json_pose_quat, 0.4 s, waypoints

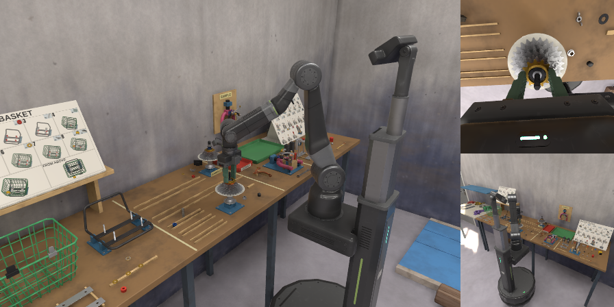R 400 241 149, 0 0 -100, 3 -100 0, 40. Base. Camera -481 1251 812, 61 -70 -38, -76 -65 -1
{"arm": {"position": [0.400, 0.241, 0.149], "rotation": [0.002, -1.000, -0.013, -0.001], "gripper": 0.040}, "base": [0.000, 0.000, 0.000]}

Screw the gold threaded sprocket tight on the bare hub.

{"arm": {"position": [0.400, 0.240, 0.149], "rotation": [0.001, -0.905, 0.426, -0.002], "gripper": 0.028}}
